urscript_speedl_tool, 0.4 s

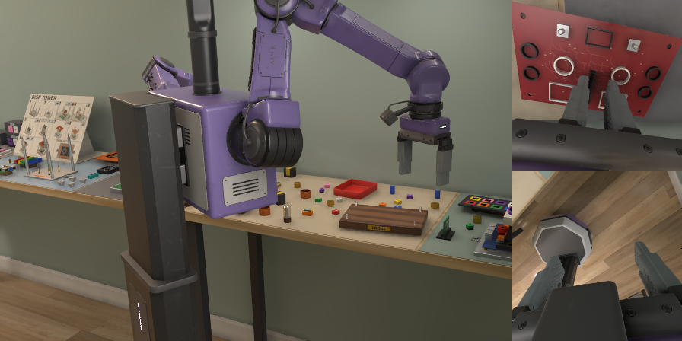R 335 355 1145, 0 100 0, 51 0 -86, 94. L -114 538 2022, 0 100 0, -77 0 64, 23. Base. Camera 600, -1 28 96, 100 5 0

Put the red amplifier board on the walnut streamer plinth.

speedl(in_tool([0.000, 0.000, 0.000, 0.00, 0.00, 0.00]), a=5) # right
rq_move(0) # right
speedl(in_tool([-0.003, -0.011, 0.039, -0.01, -0.03, 0.00]), a=5) # left
rq_move(192) # left
set_base([0.000, 0.000, 0.000])
